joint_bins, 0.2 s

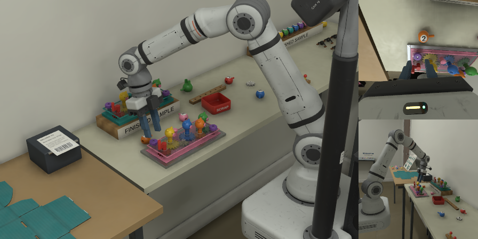R joints -27 25 98 6 71 15, 478 260 76, -25 -4 -97, 17 -99 0, 34. Torso joints 341. Camera -601 1118 945, 64 -57 -52, -68 -73 -3

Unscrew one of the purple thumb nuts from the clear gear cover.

128 132 133 128 118 127 80 128
